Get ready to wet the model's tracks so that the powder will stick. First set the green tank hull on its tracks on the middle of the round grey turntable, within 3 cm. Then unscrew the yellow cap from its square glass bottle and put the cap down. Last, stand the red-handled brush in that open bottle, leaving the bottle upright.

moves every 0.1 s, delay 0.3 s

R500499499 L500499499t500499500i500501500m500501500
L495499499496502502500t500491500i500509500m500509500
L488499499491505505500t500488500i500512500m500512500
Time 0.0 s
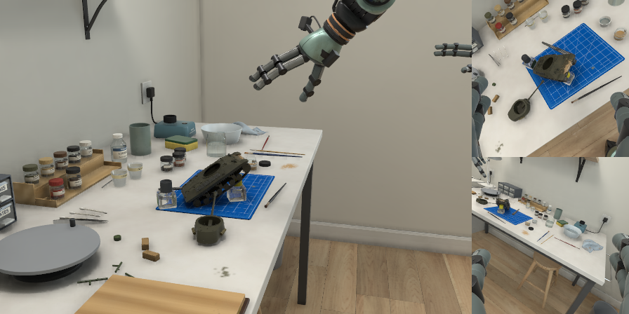C516 R665527620402515486482467593126t500425646i512574647m488574647e725488555 L519531492440573533572531561126t500575645i512426647m488426647e551469396

L477498500482509509500t500489500i500511500m500511500
L468497500474514511500t500495501i500501500m500501500
L464496501467518510500t500486503i500511502m500511502
L465496503463520507500t500501500i500503500m500503500
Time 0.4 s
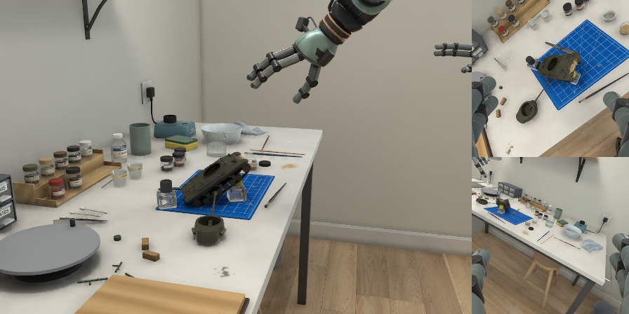C516 R665527620402515486482467593126t500425646i512574647m488574647e725488555 L514531492437573527574544551109t500564646i512438647m488438647e551472398

L469497506462522503500t500501498
L475498508463524499500t500503498i500499499m500499499
L480497511464526496500t500485501i500511501m500511501
L485498515465528492500t500497500i500502500m500502500
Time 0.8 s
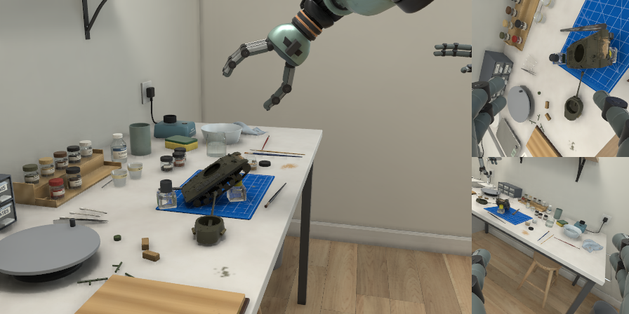C516 R665527620402515486482467593126t500425646i512574647m488574647e725488555 L498530494435575506575566494101t500560646i512442647m488442647e549482410

L489498518468530488500t500503499i500497499m500497499
L493497522470533485500
L497496523474533484500
L501496524478532485500
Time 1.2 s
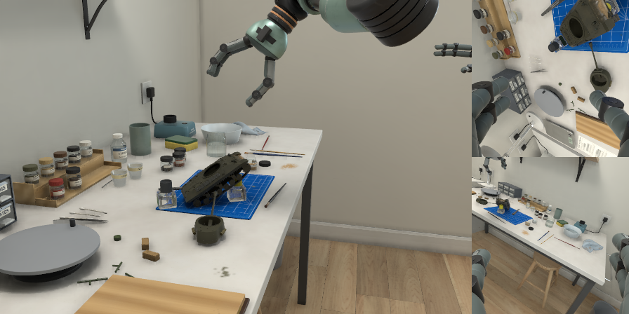C516 R665527620402515486482467593126t500425646i512574647m488574647e725488555 L493529500443582494570544444093t500555646i512445647m488445647e548493428

L503495521484528486500
L503495516489522489500
L502496508494513494500
L501498503497506497500
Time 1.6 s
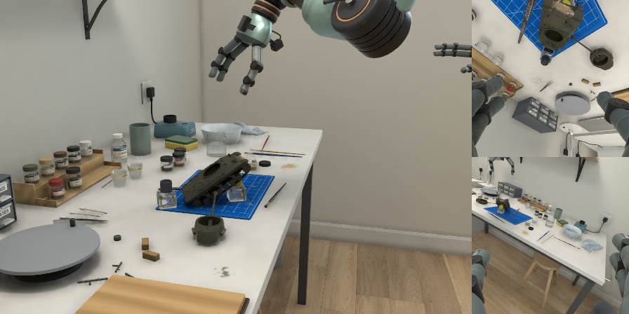C516 R665527620402515486482467593126t500425646i512574647m488574647e725488555 L493528510458590488541508409101t500560645i512441646m488441646e547497445

hold
hold
hold
hold
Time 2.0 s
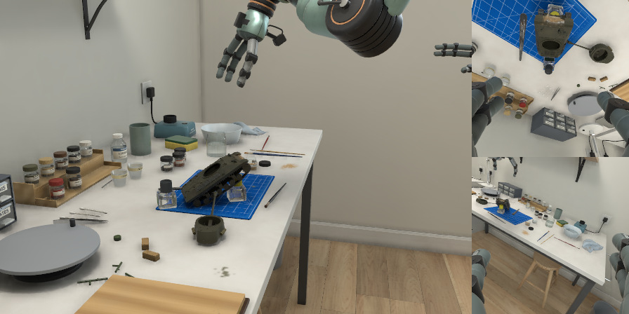C516 R665527620402515486482467593126t500425646i512574647m488574647e725488555 L494527512462592488530500405101t500560645i512441646m488441646e547497450

hold
L500499497
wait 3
R501500499 L500500499
R501505499e499506501 L501504499e501506501
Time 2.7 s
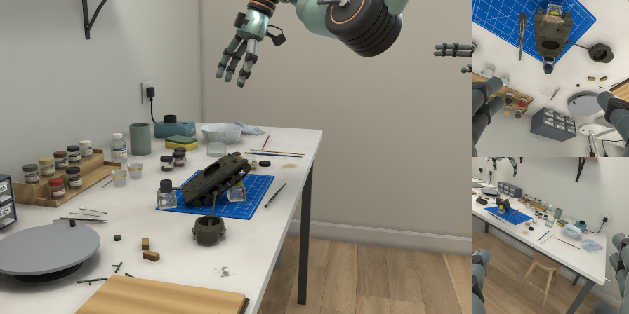C516 R665527620402515486482467593126t500425646i512574647m488574647e725488555 L494527512462592488530500405101t500560645i512441646m488441646e547497449

R500511499e500513500 L501511499e501513501
R500518498e499520500 L500519499e501520501
R500523499e497521502 L500524499e502522501
R500526499e495522503 L500526499e503523501
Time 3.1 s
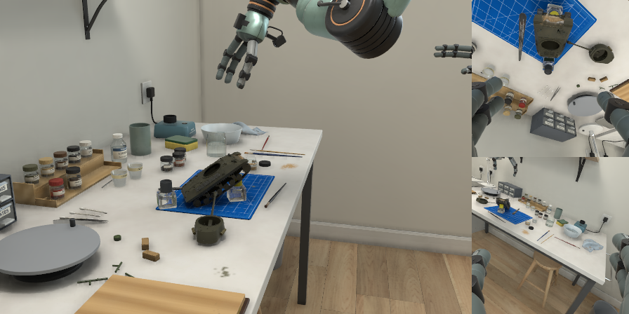C516 R665529620402515486482467593126t500425646i512574647m488574647e725490555 L494530512462592488530500405101t500560645i512441646m488441646e547499449

R500522499e497521502 L500522499e502522501
R500520499e499521501 L500520499e500521501
R501520499e500521500 L501520499e500522501
R501520499e500522500 L500520499e500522501
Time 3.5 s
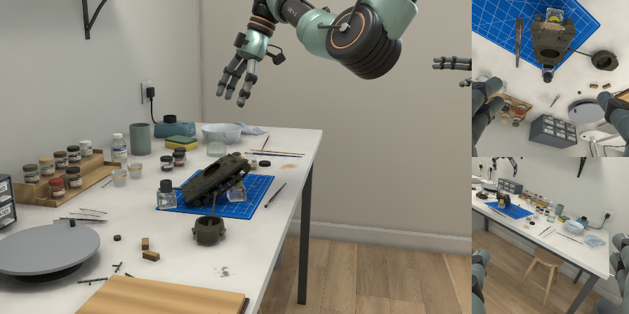C516 R665540620402515486482467593126t500425646i512574647m488574647e724499555 L494540512462592488531500405101t500560645i512441646m488441646e547508449

R500522499e499522501 L500522499e501523501
R500521499e499522501 L500521499e500522501
R500521499e499522500 L501521499e501523500
R500520499e500522500 L500520499e500522500
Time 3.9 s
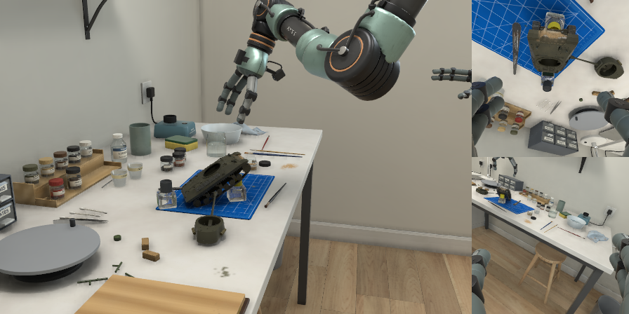C516 R666549620402515486482467593126t500425646i512574647m488574647e724508555 L494549512462592488530500405101t500560645i512441646m488441646e547517449

R500521498e499522500 L500521499e500522500
R500520498e500522500 L500521499e500522501
R500515499e503521499 L500516499e499521501
R501508500e504515499 L500509499e498515501
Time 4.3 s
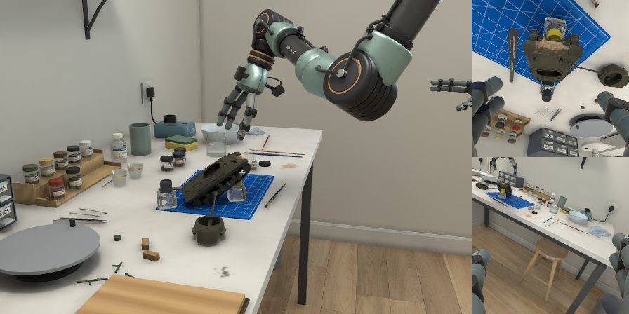C516 R665558620402515486482467593126t500425646i512574647m488574647e724518555 L494558512462592488530500405101t500560645i512441646m488441646e547527449

R501503499
hold
hold
hold
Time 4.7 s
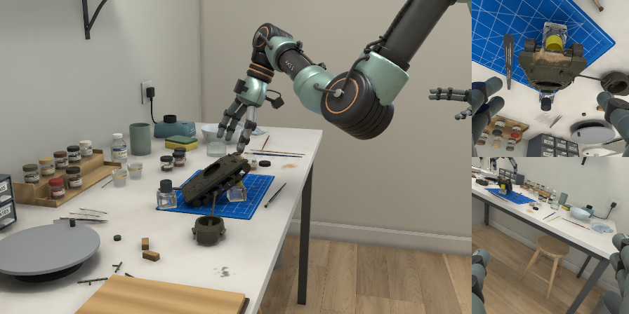C516 R665562620402515486482467593126t500425646i512574647m488574647e726524554 L494563512462592488530500405101t500560645i512441646m488441646e547533449

hold
L497508498500501500500
L493518496
L489528494500501500500
L486534493500501501500
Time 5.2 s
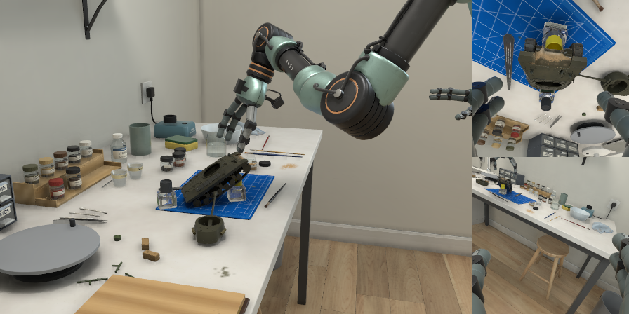C516 R666562620402515486482467593126t500425646i512574647m488574647e725524555 L494563512462592488530500405101t500560645i512441646m488441646e547533449

L487532493
R500499499 L490525495501501500500
L492520497
L493516497
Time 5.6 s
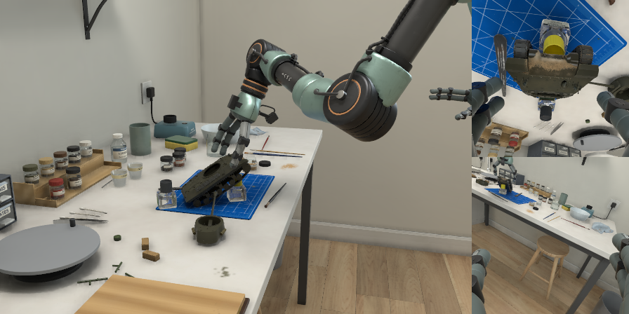C516 R665562620402515486482467593126t500425646i512574647m488574647e725524555 L489575510461591488529500404102t500560645i512441646m488441646e548533447

L496509498
hold
hold
Lt500494500i500505500m500505500
